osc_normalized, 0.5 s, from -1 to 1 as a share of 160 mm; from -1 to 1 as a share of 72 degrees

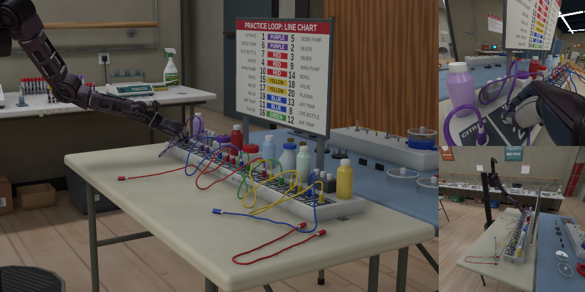R 480 -536 61, 61 -17 -77, -7 -98 16, 0, tips 18 32 104, 13 49 106, 6 38 52, -8 36 47, -18 35 43. Base. Camera -1297 -1733 526, 84 50 -22, 51 -86 0

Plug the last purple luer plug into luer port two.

[-0.003, 0.002, -0.034, -0.010, -0.003, 0.000, 0.99, 0.000, 0.000, 0.000, 0.000, 0.000, 0.000, 0.000, 0.000, 0.000, 0.000, 0.000, 0.000, 0.000, 0.000, 0.000, 0.000, 0.000, 0.000]
